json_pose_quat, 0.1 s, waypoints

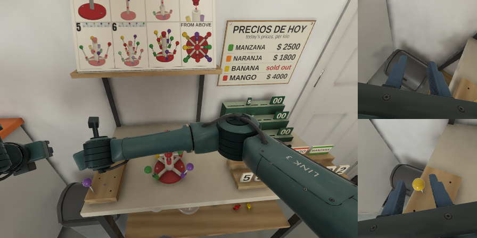R 485 239 114, 62 44 -64, 57 -82 -1, 42. L 475 404 138, 70 29 -65, 38 -92 0, 37. Base. Head -5 35. Camera 117 -7 499, 81 -7 -58, -8 -100 0
{"right": {"position": [0.485, 0.239, 0.114], "rotation": [0.131, -0.865, -0.272, -0.401], "gripper": 0.042}, "left": {"position": [0.475, 0.404, 0.138], "rotation": [0.081, -0.891, -0.177, -0.411], "gripper": 0.037}, "base": [0.000, 0.000, 0.000], "head": [-0.083, 0.614]}

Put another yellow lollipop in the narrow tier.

{"right": {"position": [0.498, 0.248, 0.084], "rotation": [0.131, -0.864, -0.275, -0.400], "gripper": 0.040}, "left": {"position": [0.475, 0.405, 0.138]}, "base": [0.001, 0.001, 0.001], "head": [-0.073, 0.615]}
